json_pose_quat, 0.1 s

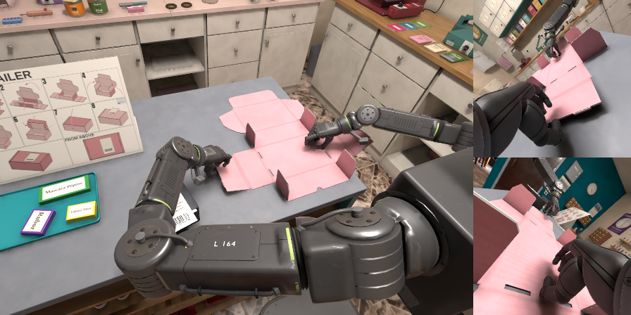R 505 -84 9, 10 33 -94, 28 90 34, 14, tips 14 21 91, 14 59 91, 5 36 62, -8 34 55, -18 33 50. L 499 261 30, 6 -21 -98, -32 92 -22, 15, tips 14 -20 90, 14 -58 92, 5 -36 63, -8 -33 55, -18 -32 50. Base. Camera 3 441 685, 60 -28 -75, -37 -93 5
{"right": {"position": [0.505, -0.084, 0.009], "rotation": [0.025, 0.148, 0.974, 0.172], "gripper": 0.014, "thumb": [0.014, 0.021, 0.091], "index": [0.014, 0.059, 0.091], "middle": [0.005, 0.036, 0.062], "ring": [-0.008, 0.034, 0.055], "little": [-0.018, 0.033, 0.050]}, "left": {"position": [0.499, 0.261, 0.030], "rotation": [0.014, -0.165, 0.980, -0.108], "gripper": 0.015, "thumb": [0.014, -0.020, 0.090], "index": [0.014, -0.058, 0.092], "middle": [0.005, -0.036, 0.063], "ring": [-0.008, -0.033, 0.055], "little": [-0.018, -0.032, 0.050]}, "base": [0.000, 0.000, 0.000]}

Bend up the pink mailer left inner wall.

{"right": {"position": [0.504, -0.080, -0.001], "rotation": [0.025, 0.148, 0.974, 0.171], "thumb": [0.015, 0.021, 0.090], "index": [0.013, 0.058, 0.092], "middle": [0.005, 0.036, 0.063], "ring": [-0.009, 0.034, 0.055]}, "left": {"position": [0.498, 0.248, 0.018], "rotation": [0.014, -0.166, 0.980, -0.105], "index": [0.014, -0.059, 0.092], "little": [-0.017, -0.033, 0.050]}}
